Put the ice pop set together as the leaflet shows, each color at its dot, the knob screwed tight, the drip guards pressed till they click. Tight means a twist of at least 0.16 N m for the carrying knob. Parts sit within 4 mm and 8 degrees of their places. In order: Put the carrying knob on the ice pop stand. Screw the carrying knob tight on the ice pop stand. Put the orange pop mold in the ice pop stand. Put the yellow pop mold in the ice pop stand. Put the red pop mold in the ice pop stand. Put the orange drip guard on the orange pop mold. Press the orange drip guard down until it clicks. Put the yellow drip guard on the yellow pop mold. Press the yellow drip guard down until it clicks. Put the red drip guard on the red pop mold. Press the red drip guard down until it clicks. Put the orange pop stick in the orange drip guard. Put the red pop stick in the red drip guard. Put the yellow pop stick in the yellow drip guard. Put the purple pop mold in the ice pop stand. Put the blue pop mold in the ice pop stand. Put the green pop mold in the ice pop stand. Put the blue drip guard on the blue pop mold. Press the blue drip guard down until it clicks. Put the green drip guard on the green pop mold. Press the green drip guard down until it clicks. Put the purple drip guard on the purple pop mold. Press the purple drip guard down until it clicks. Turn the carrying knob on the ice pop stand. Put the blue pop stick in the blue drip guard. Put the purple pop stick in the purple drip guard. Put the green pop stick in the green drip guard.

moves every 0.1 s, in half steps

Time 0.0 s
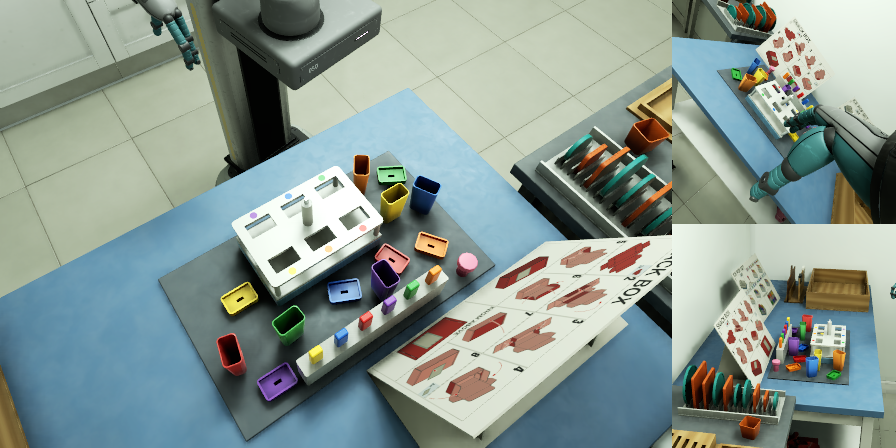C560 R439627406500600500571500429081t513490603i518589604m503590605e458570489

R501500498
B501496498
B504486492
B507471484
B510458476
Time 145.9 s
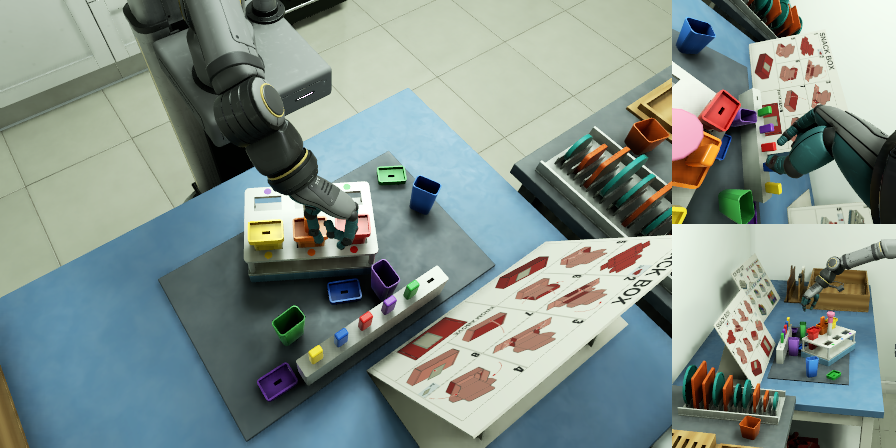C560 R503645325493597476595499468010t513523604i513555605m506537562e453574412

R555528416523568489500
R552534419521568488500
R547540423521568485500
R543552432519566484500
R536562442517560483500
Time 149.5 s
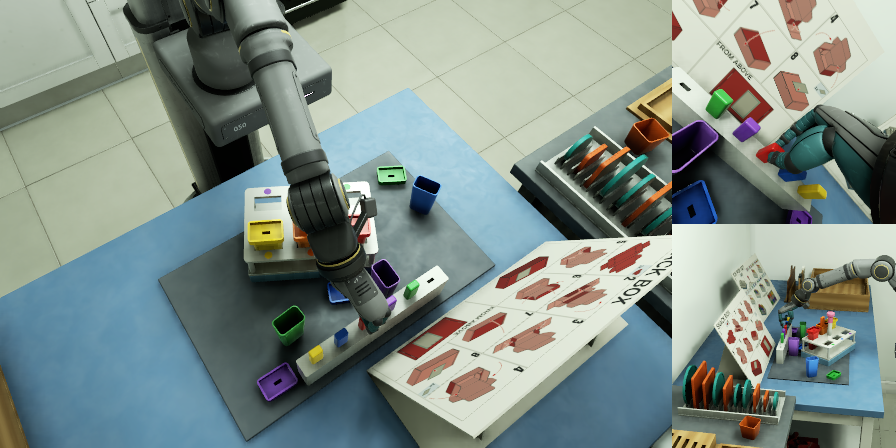C560 R516666306500600500557500418002t513528604i514548606m506537556e471593394

hold
R498474499m500500498
R499444502
R499400502
R498370509500506500500m500501499
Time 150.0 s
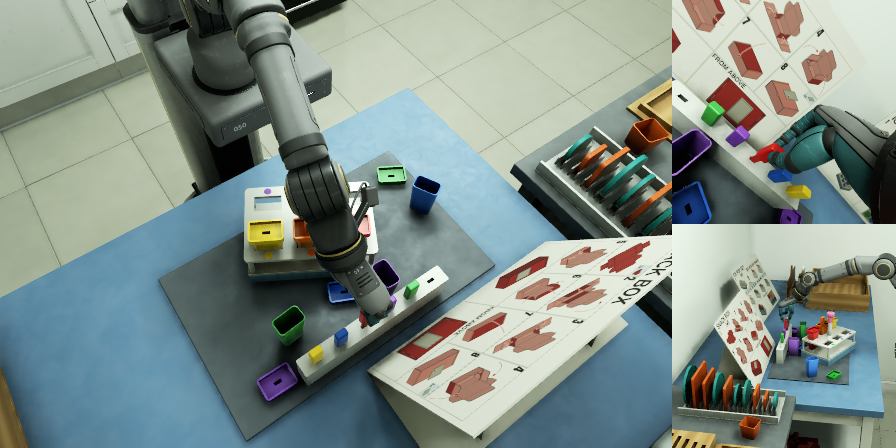C560 R516659306500600500557500418002t513528604i514548606m506537554e470590396

R494356535500524500500
R490360567500544500500
R483378600500558500500
R479400619500564500500
R478436618500560500500
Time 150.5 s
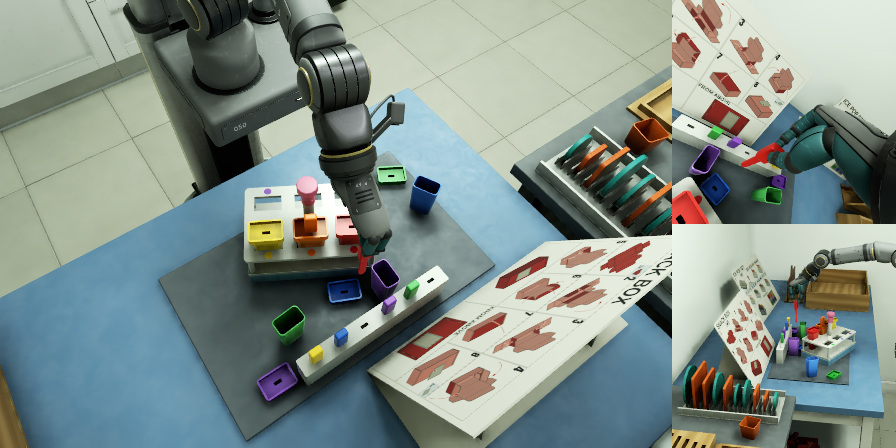C560 R514632322500600500529500404002t513528604i514548606m506538553e471577414

R479470606500552500500
R484506575500538500500
R490530547502526501500
R496532522502514501500
hold
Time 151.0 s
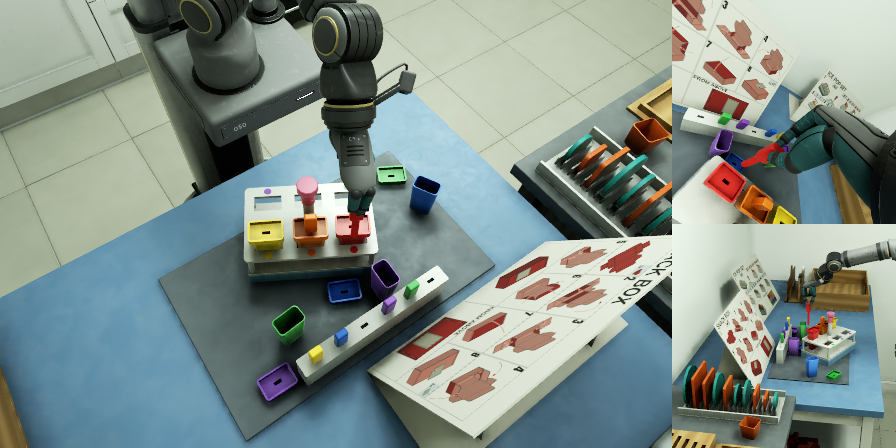C560 R511633335500600500507500400002t513528604i514548606m506538553e467571427

hold
hold
hold
R499500512
R499500522
R497500530
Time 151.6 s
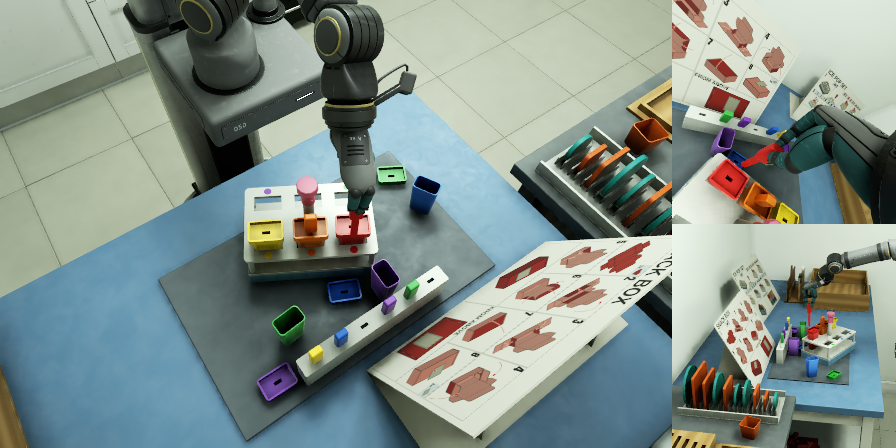C560 R511634337500600500506500400002t513528604i514548606m506538553e467571428

R498502533
R499506529
R499508522
R499510512
R499512504
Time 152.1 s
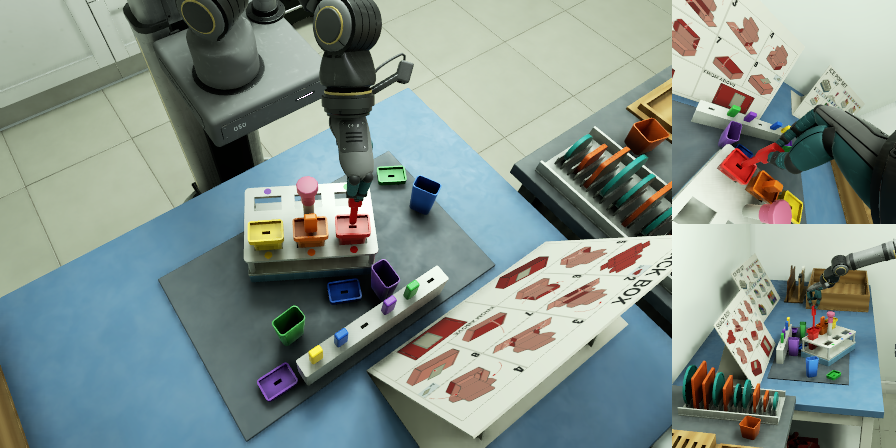C560 R511635342500600500506500400002t513528604i514548606m506538553e464569431

R500514500
R500514500
R500514500
R498512499
hold
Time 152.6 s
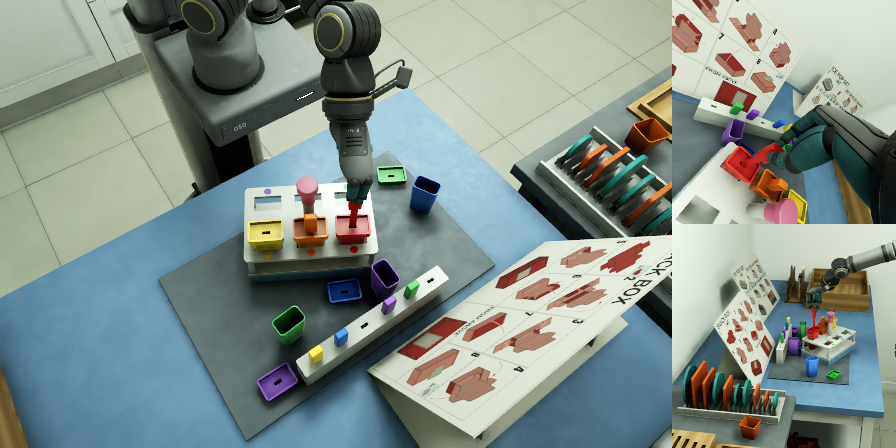C560 R511637342500600500506500400002t513528604i514548606m506538553e464569430

hold
Rt502510497i501490496m500500499
hold
hold
R500492500
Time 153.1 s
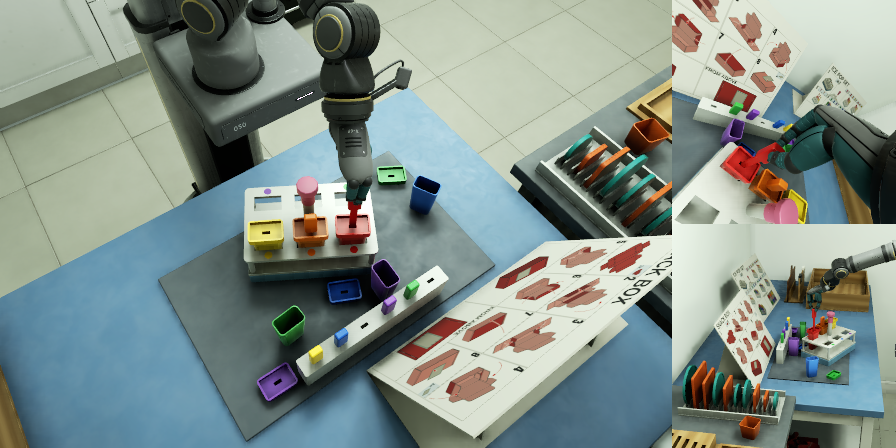C560 R511638342500600500506500400002t513528604i513548605m506538552e464569430

R501482498
R503474492
R508474486
R513482475
R519490467
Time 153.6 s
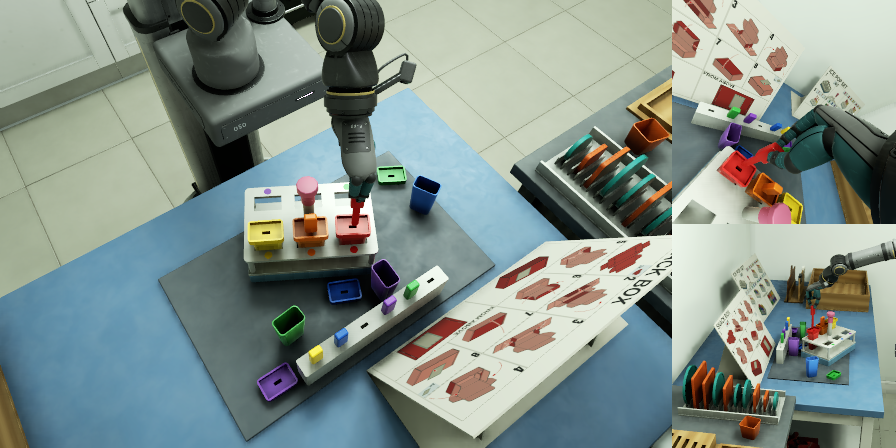C560 R512634341500600500506500400002t514528604i513548605m506538552e465570430

R518496466
R514498471
R509500482498500499500
hold
hold
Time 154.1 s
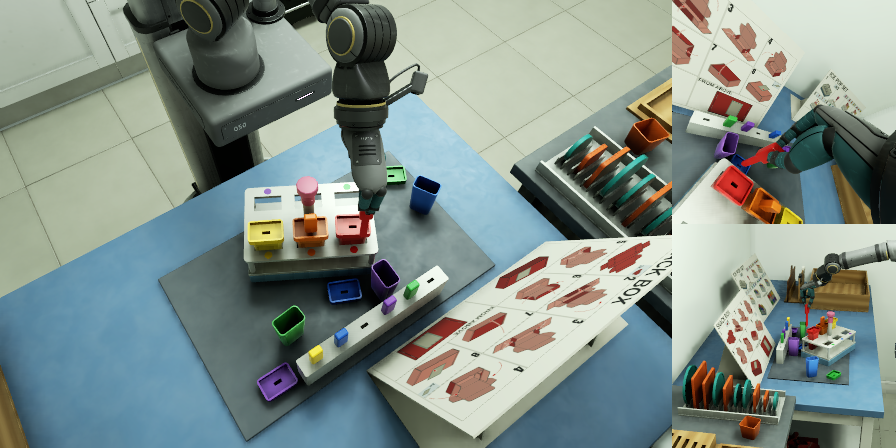C560 R515633336500600500506500400002t514528604i513548605m506538552e469572427

hold
hold
R494500508
R489500519
R483500530
R479500535
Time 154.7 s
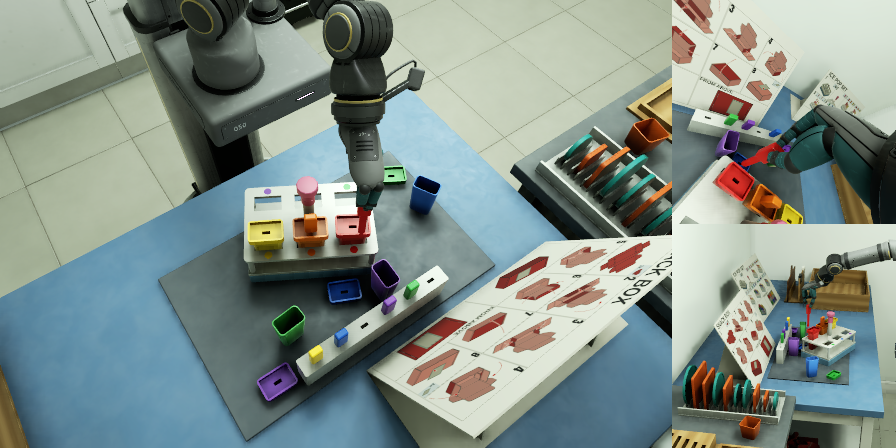C560 R514634338500600499506499400002t514528604i513548605m506538552e467571428

R481504529
R486508519
R492512511
R496514505
R499514502
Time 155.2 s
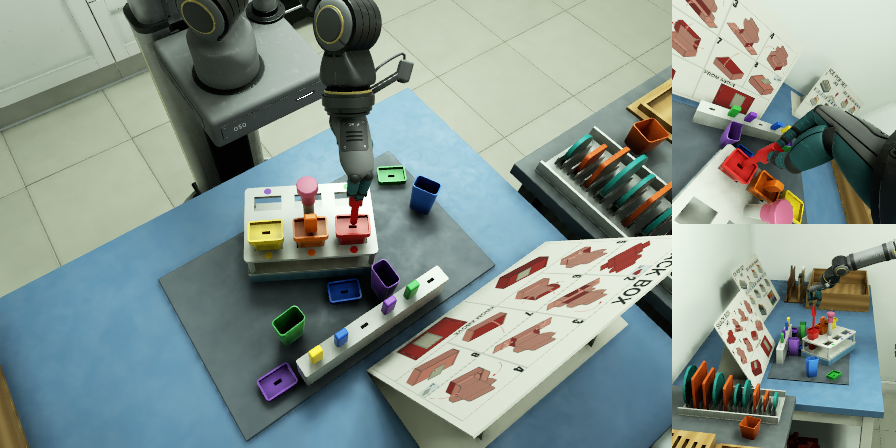C560 R511635342500600499506499400002t514528604i513548605m506538552e463569431

R498514499
R498514499
R498512499
hold
R501504498
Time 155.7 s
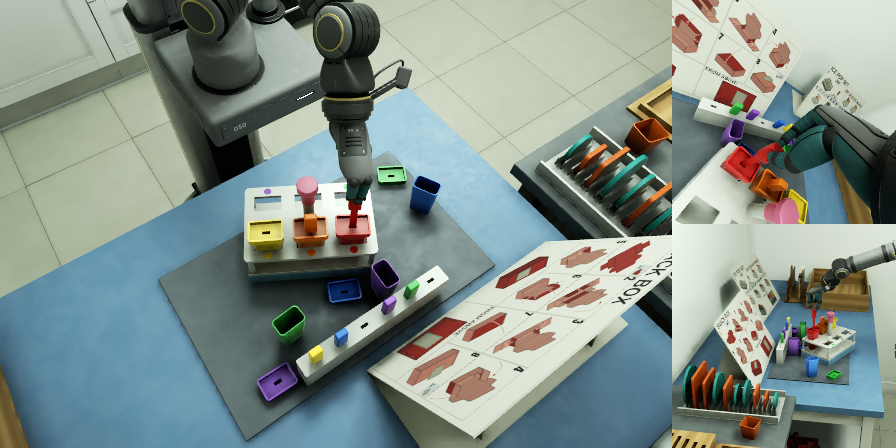C560 R511638342500600499506499400002t514528604i513548605m506538552e464569431

hold
hold
hold
R498508499500498500500
R499518502498496499500
R499534502497496500500
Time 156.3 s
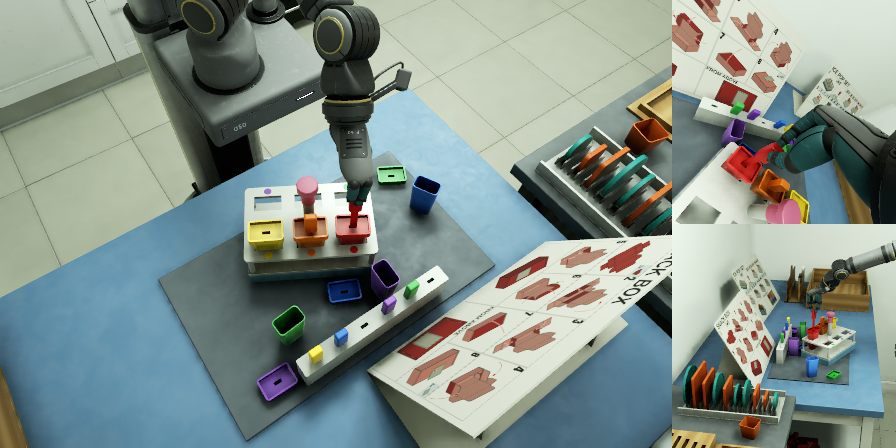C560 R511639342500600499507499400002t514528604i513548605m506538552e464569430

R499546502497496500500
R500552500t500510497
R500552500
R500544500500498500500
R498534499
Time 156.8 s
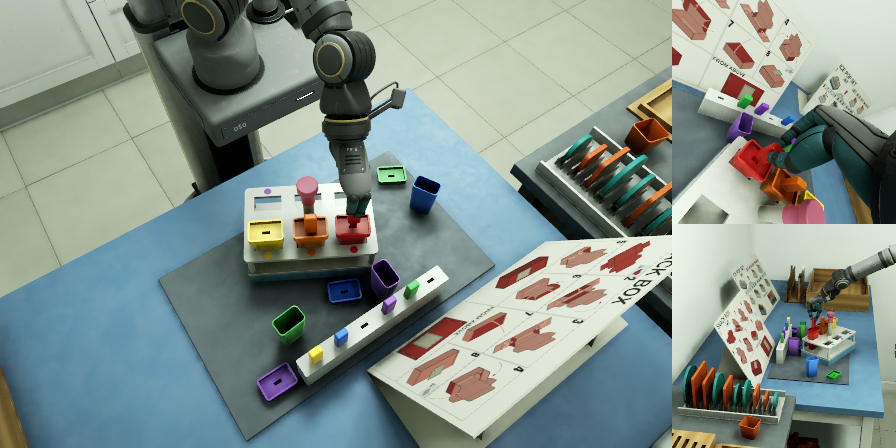C560 R511649343500600498509498400002t513528604i513548605m506538552e467570429

R498524499
R498516499t500508498i501492498
Rt500503499i500497499
Rt500499500i500501500
Rt500498500
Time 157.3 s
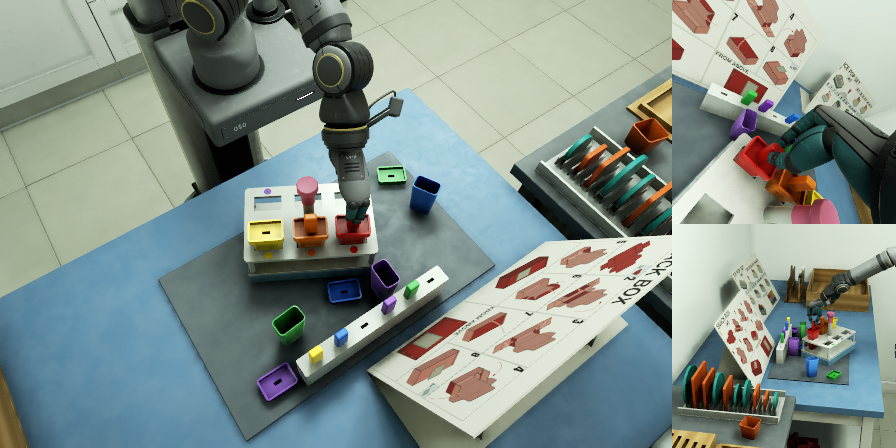C560 R511652343500600498510498400003t513527604i513549606m506538552e469571429

Rt500498500i500502500
Rt501498500i500502500
Rt500497500i499504500
Ri499504500m500500502
Rt500499500m500499506
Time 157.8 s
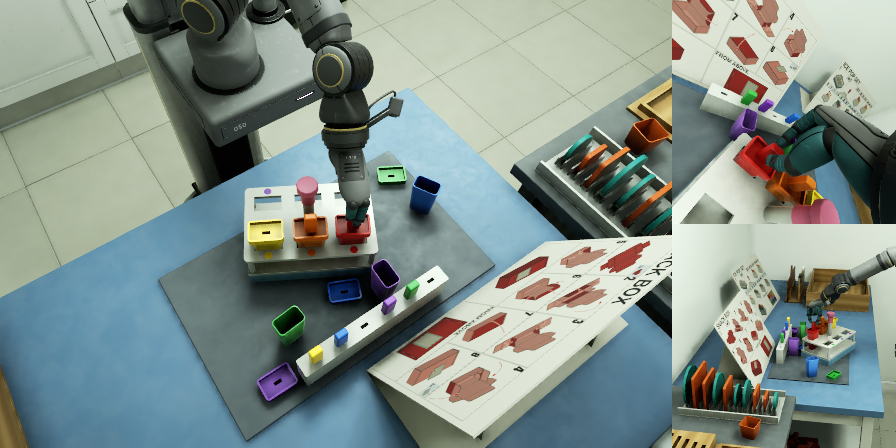C560 R511652343500600498510498400009t513524605i513553606m506538553e469571429

Rm500499504
Rm500499506
hold
Rm500500504
hold
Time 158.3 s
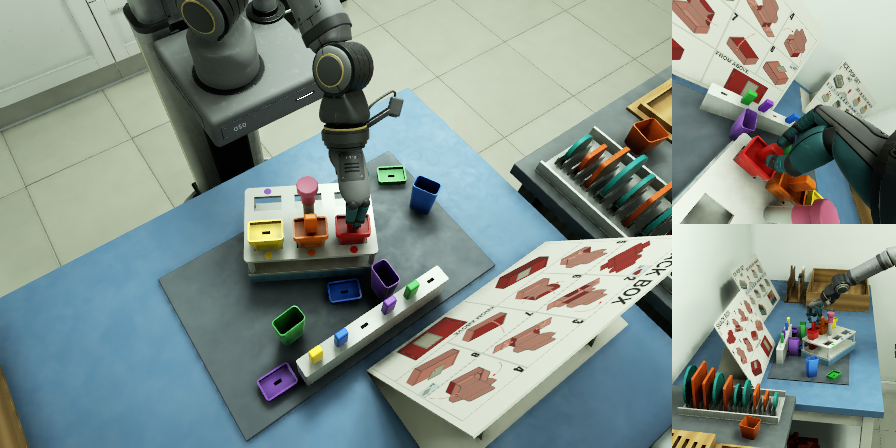C560 R511652343500600498510498400009t513524605i512555606m506536560e469571429

Rm499500502
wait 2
R500478497t499496500i500505500
R498456493500502500500t499495500
R492440474501514496500
R484442451500528493500t500498500
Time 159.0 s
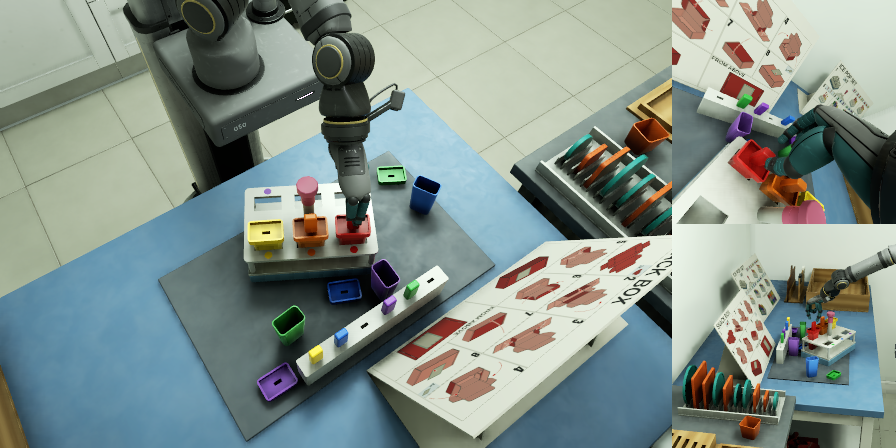C560 R511647341500600498508498400015t512520605i513559606m505536562e467570429

R476462422500544487500
R471486401499556484500
R467508391499564482500
R464520387497568480500
R464526387494568481500
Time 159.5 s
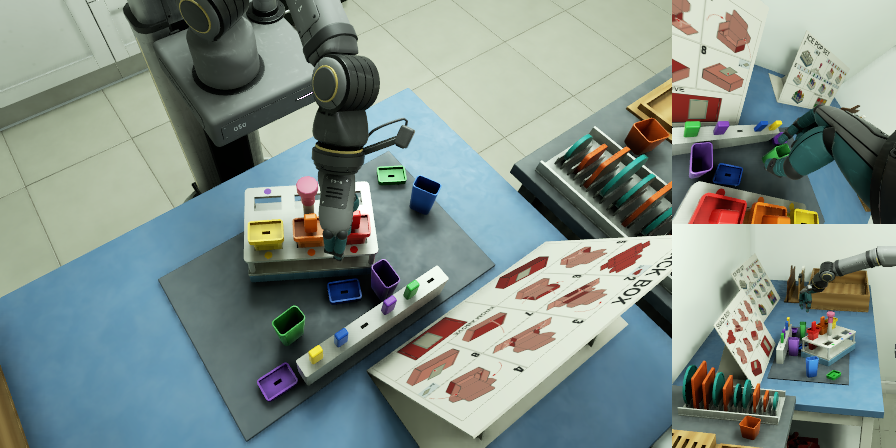C560 R506643323510599496470499404016t512519605i513559606m505536562e476577420

R464530387491568481500
R465534389489568482500
R465540392487568483500
R470552406488564486500
R477562423488558489500
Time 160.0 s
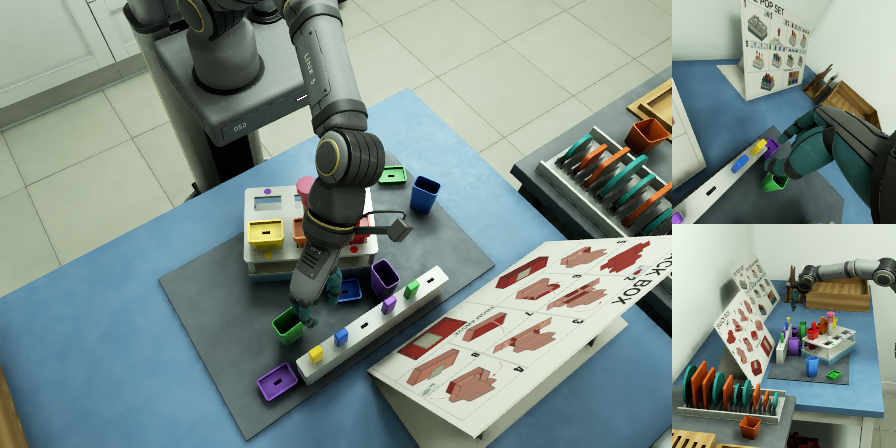C560 R499650301517597483430500429016t512519605i513559606m505536562e485593404

R484564448489542492500
R493558470492526494500
R495538486
hold
hold
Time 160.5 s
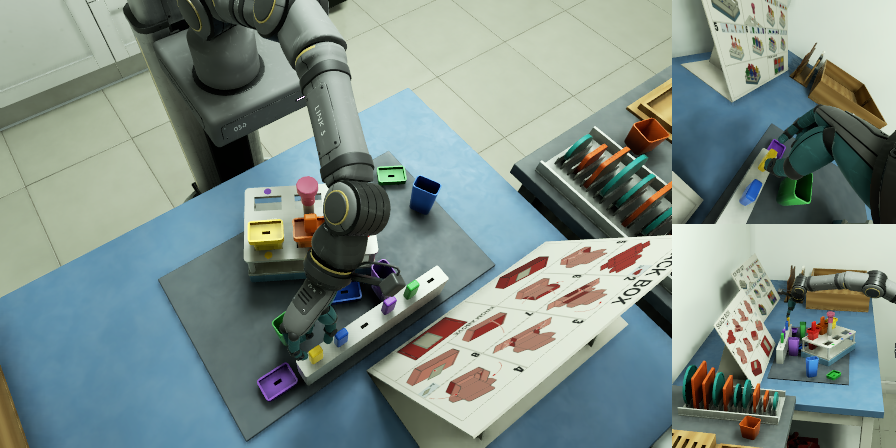C560 R497661294517596476417500444016t512519605i513559606m505536562e487605397

hold
hold
R498510499
R497520500
R497528500
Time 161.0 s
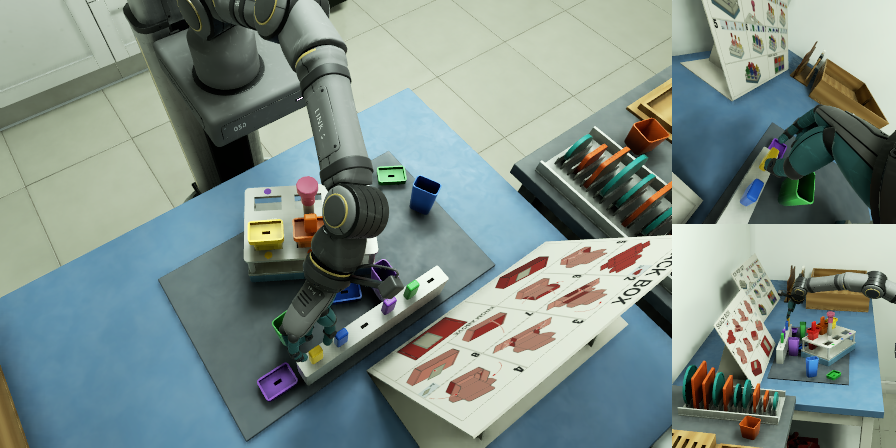C560 R497663294517595475417500444016t512519605i513559606m505536562e488605397

R499528502
R500522500
R500516500
hold
hold
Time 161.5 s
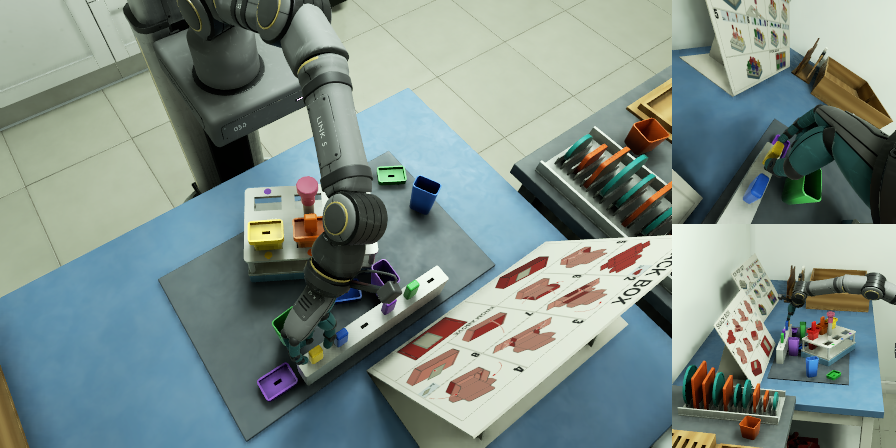C560 R497666294517596475417500444016t512519605i513559606m505536562e488606396

hold
Rt500506500i500493500
hold
Rt500506500i500492499
Rt500505500i501492499
Rt501502499i501495498
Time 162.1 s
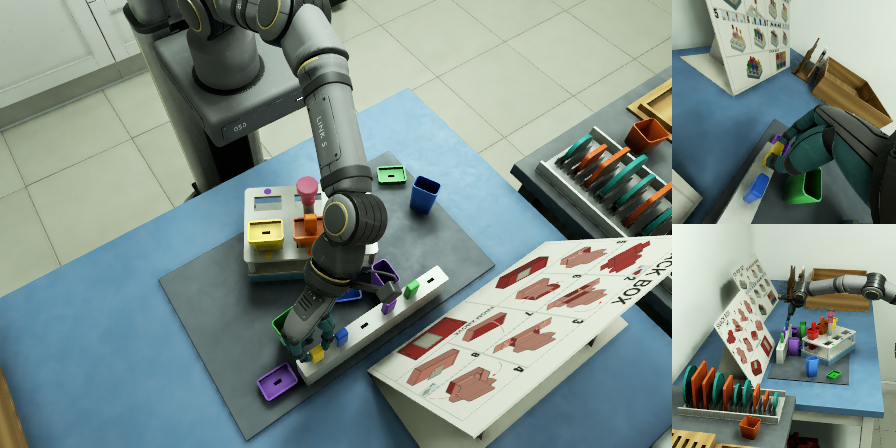C560 R497666294517595475417500444009t513524605i513553606m505536562e488607396

Rt501507498i502492498m500500499
Rt501511496i502489496m500500497
Ri501490497
hold
Ri501489497m500500497
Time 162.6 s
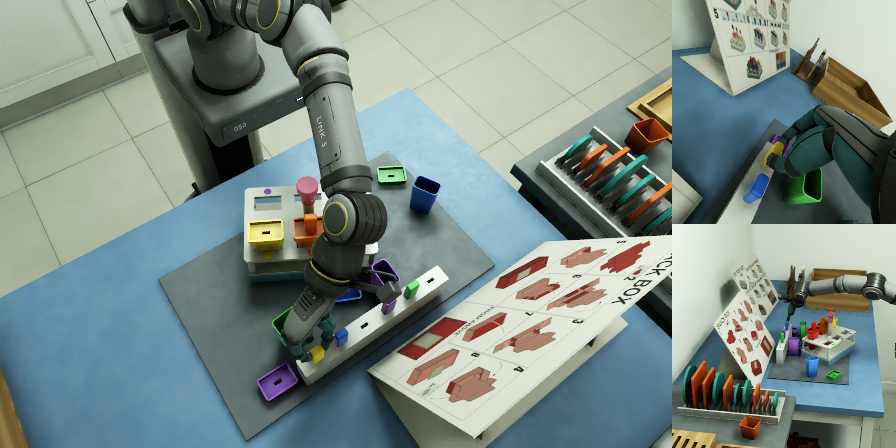C560 R497666294517595475417500444007t513524604i513552605m505536559e488607396

hold
hold
R498474499m501500497
R497444500
R497402500
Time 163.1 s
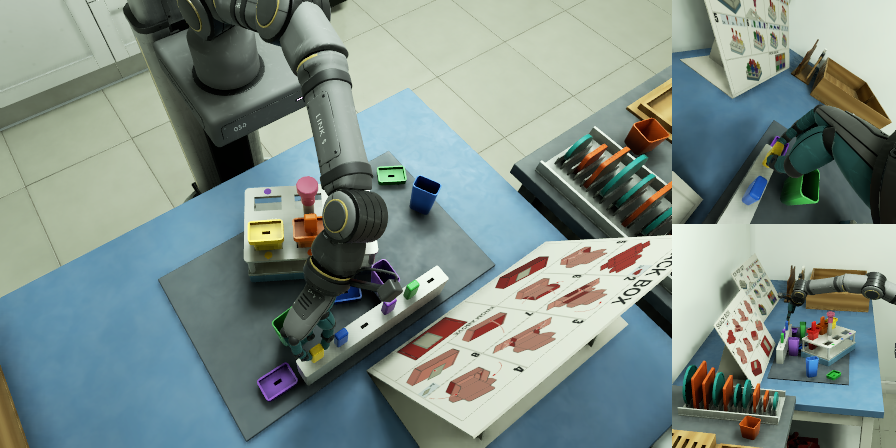C560 R497663294517595475417500444008t513524604i513552606m506537555e488605397

R495374506500504500500m500500498
R485358526500514500500
R471360553502528501500
R453380587502538501500m500501499
R440404612502546501500
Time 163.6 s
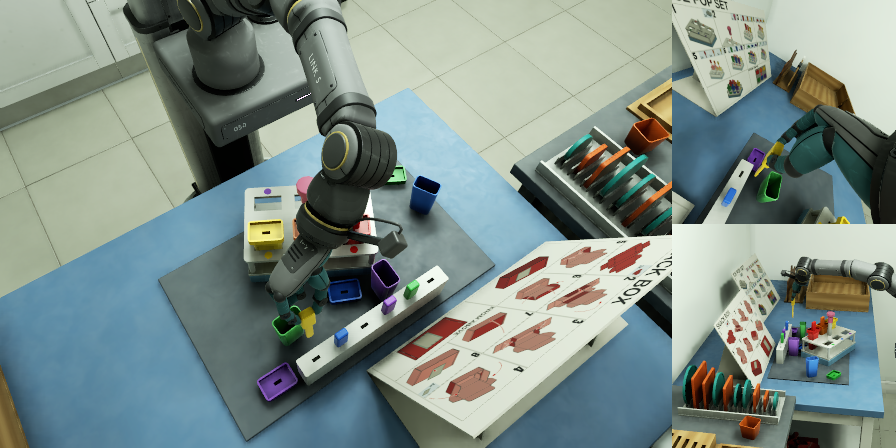C560 R494638300514595474411500454008t513524604i513552606m506537553e485595402

R429428629500548500500
R426448634500548500500
R432478626503544500500e483440594
R440506608503538500500
R457532575502528501500
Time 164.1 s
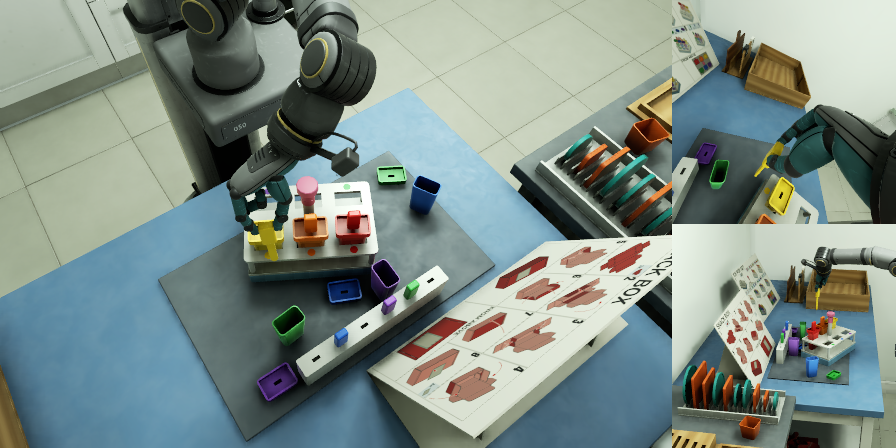C560 R480628325506595471402500482008t513524604i513552606m506538553e482580422

R474542545502518501500
R486536522502510501500
hold
hold
hold
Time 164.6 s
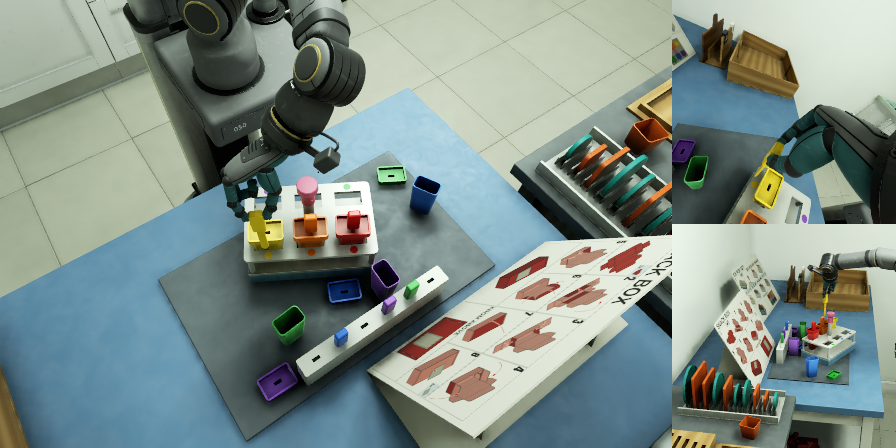C560 R477634331503596471400500490008t513524604i513552606m506538553e482579425

hold
R499500512
R498500526499502502500
R497500540
R495502544500504503500
